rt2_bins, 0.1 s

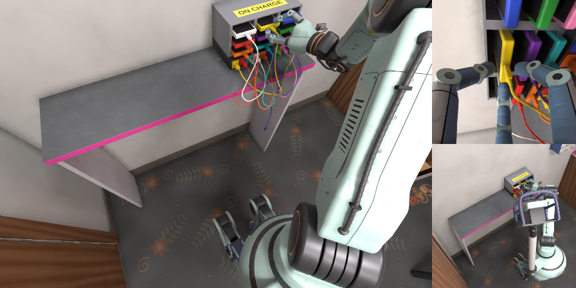R 549 -271 992, 95 23 -19, -27 40 -87, 29, tips 0 -22 146, 19 14 146, -19 11 147. Base. Head -25 62. Camera 40 183 1389, 43 -20 -88, -42 -91 0

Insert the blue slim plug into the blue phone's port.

0 128 128 128 128 128 128 207 128 128 128 128 128 128 128 128 128 128 128 128 128 128
